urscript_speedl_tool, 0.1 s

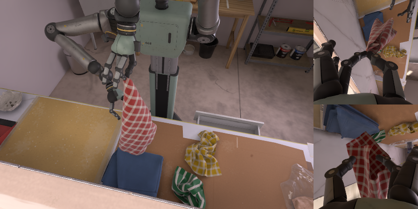R -173 880 606, 43 54 -72, 86 -1 51, 49, tips 0 -34 145, 23 103 129, 0 33 146, -23 103 129. L -111 492 505, -11 93 -36, 51 36 78, 0, tips 0 11 143, 23 -78 145, 0 -2 146, -23 -78 145. Base. Camera 1979, 0 79 61, 100 -1 0

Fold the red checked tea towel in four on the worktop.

speedl(in_tool([-0.003, 0.000, 0.008, 0.00, 0.00, 0.00]), a=5) # right
rq_move(155) # right
set_thumb([0.000, 0.000, 0.000]) # right
set_index([0.000, 0.000, 0.000]) # right
set_middle([0.000, 0.000, 0.000]) # right
set_ring([0.000, 0.000, 0.000]) # right
speedl(in_tool([-0.001, -0.002, 0.003, 0.00, 0.00, 0.00]), a=5) # left
rq_move(255) # left
set_thumb([0.000, 0.000, 0.000]) # left
set_index([0.000, 0.000, 0.000]) # left
set_middle([0.000, 0.000, 0.000]) # left
set_ring([0.000, 0.000, 0.000]) # left
set_base([0.000, 0.000, 0.00])
